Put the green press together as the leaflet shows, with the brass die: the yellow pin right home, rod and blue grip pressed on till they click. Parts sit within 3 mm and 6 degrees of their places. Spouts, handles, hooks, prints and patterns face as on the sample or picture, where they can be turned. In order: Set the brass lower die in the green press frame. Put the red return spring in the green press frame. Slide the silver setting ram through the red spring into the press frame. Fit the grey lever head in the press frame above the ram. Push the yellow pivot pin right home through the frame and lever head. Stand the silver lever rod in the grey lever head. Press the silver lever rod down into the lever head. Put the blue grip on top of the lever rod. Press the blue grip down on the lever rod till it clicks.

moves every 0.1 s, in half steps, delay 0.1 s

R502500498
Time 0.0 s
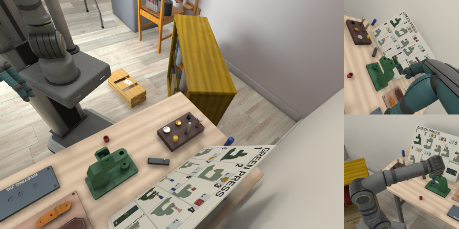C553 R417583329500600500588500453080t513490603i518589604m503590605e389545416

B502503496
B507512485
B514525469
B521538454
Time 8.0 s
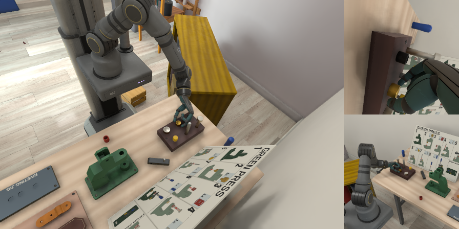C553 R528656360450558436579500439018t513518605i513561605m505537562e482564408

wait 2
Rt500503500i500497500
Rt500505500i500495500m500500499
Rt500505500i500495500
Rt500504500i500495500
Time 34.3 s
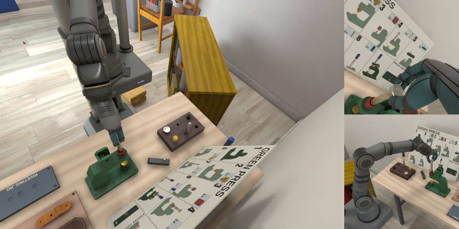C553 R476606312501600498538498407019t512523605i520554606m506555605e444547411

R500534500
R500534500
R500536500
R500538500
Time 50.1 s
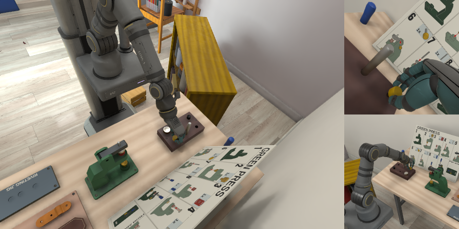C553 R523652339500600500561500421015t512524605i520551606m505552605e465555404

R500490498t502520493
R500474498
R500458498t502518494
R500446500500502498500
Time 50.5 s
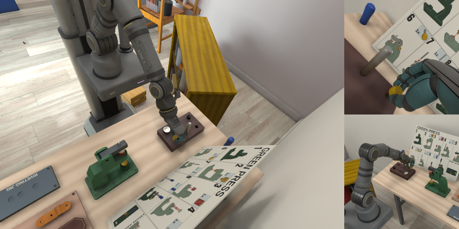C553 R523649339500600500561500420013t513526604i520551605m506552605e464554404

R492440494496504492500
R482436486492510482500
R466432476488514474500
R452430465486518466500
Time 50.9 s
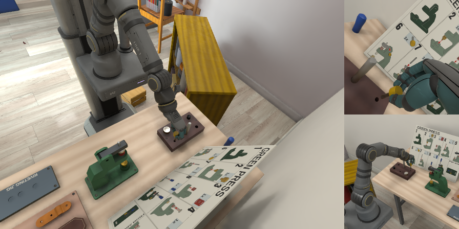C553 R522641338505600497558495419013t513526604i520551605m506552605e460552407

R440430459484522462500
R435434455484522460500
R433438455482522460500
R427440455482522460500
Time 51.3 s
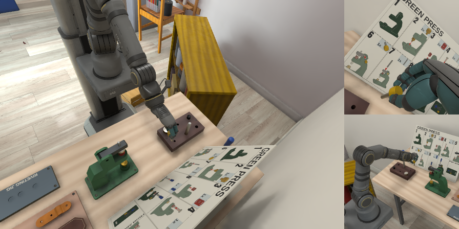C553 R513629331526596487545476414013t513526604i520551605m506552605e448548410

R423440455482522460500e456490525
R419442457483522458500e472492532
R418446461483522458500e486492532
R414450463483522458500
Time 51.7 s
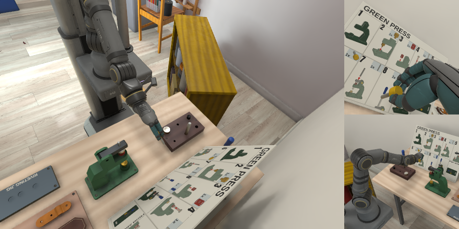C553 R503621324541588475529461413013t513526604i520551605m506552605e442546413

R412452465483522458500
R410454465483524458500
R408458469483524458500
R406462471483524458500
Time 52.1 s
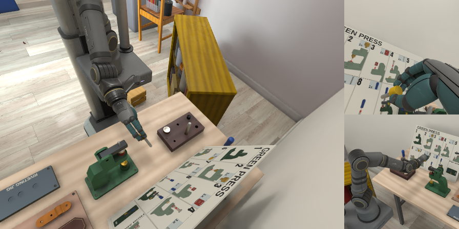C553 R490613318556574462509449414013t513526604i520551605m506552605e441546416

R402466475483524458500
R400470477483524458500
R398476483483524458500
R396484489481522458500
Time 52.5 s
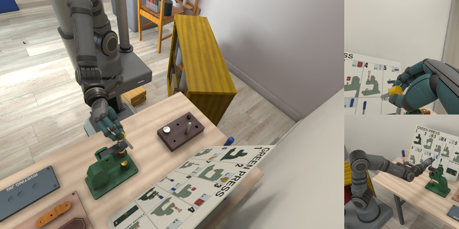C553 R476607314565556448486442420013t513526604i520551605m506552605e439546416

R394496497481524458500
R398512509481522458500
R408530521483524458500
R424552533483524458500
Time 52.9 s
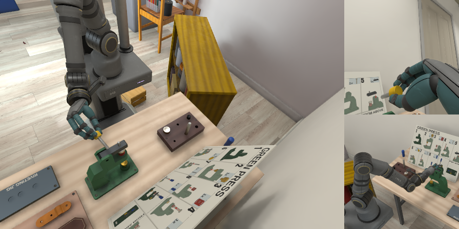C553 R460606313568535436463440429013t513526604i520551605m506552605e434547412

R447570541483522458500t503521492i499491497m499489495e425552413
R473584544483522458500t504524491i498490497m499488495
R498582538484520462500t504526489i498489496m499486494
R516568524486518468500t503520492i498491497m499489495
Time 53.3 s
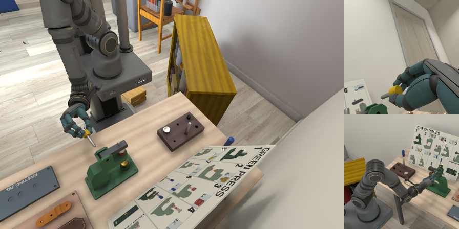C553 R451616319565513425442445440012t514527604i520551605m506552605e424553400

R522548510490514478500t502517494i499491497m499490495
hold
R510512498498504494500
hold
